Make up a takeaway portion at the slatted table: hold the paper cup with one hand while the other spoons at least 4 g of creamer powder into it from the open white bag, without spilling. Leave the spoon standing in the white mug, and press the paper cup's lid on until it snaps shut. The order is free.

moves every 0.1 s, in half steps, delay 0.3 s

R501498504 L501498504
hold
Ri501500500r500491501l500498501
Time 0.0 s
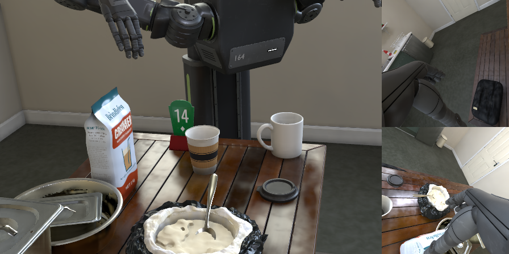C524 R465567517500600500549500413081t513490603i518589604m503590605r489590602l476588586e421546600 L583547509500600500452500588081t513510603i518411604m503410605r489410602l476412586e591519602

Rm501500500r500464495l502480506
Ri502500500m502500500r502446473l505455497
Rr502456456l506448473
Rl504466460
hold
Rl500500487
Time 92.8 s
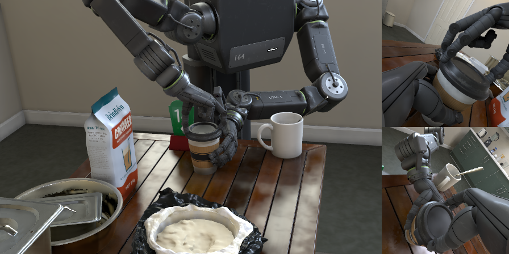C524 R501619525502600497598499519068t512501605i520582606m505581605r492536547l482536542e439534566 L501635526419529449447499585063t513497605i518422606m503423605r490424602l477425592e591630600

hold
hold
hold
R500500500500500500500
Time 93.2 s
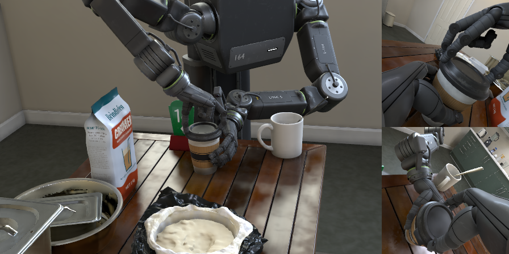C524 R501619525502600497598499519068t512501605i520582606m505581605r492536547l482536542e439534566 L501635526419529449447499585063t513497605i518422606m503423605r490424602l477425592e591630600

hold
hold
hold
hold
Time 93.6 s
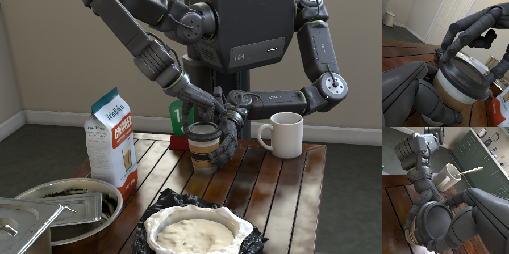C524 R501619525502600497598499519067t512502605i520582606m505581605r492536547l482536542e438534566 L501635526419529449447499585063t513497605i518422606m503423605r490424602l477425592e591630600

R500498502
hold
hold
hold
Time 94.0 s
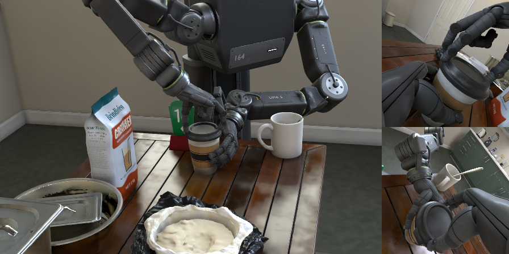C524 R501619525502600497598499519067t513502605i520582606m505581605r492536547l482536542e439534566 L501635526419529449447499585063t513497605i518422606m503423605r490424602l477425592e592630600

hold
hold
R500498502
hold
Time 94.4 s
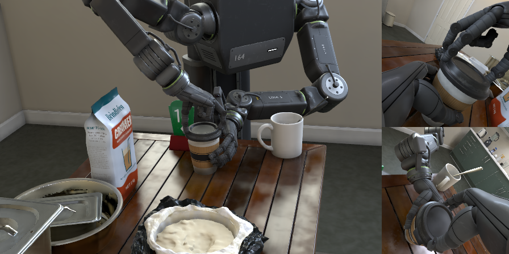C524 R501619525502600497598499519067t513502605i520582606m505581606r492536547l482536542e439534566 L501635526419529449447499585063t513497605i518422606m503423605r490424602l477425592e592630600

hold
R501502504t500508500i500497500m500496500 Lt501494500i500504500
R501510504t500501500i500499500m500499500 Lt500499500i500501500m500501500r500501500
R501516506500500502500t500499500i500501500m500501500 Lt500501500i500499500m500499500r500499500l500499500
